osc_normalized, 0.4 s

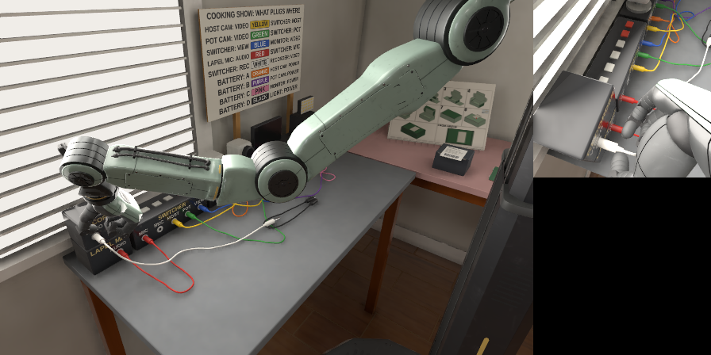R 678 394 141, 48 31 -82, -12 -90 -42, 12, tips 22 34 129, 24 77 130, 8 53 85, -14 48 76. Base. Camera 24 727 635, 46 -75 -48, -85 -53 1

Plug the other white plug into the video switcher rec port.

[-0.027, 0.002, 0.035, 0.000, 0.000, 0.000, 0.82, 0.003, 0.007, 0.002, 0.000, 0.000, 0.000, 0.000, -0.004, 0.006, 0.000, -0.002, 0.008, 0.000, 0.000, 0.000]
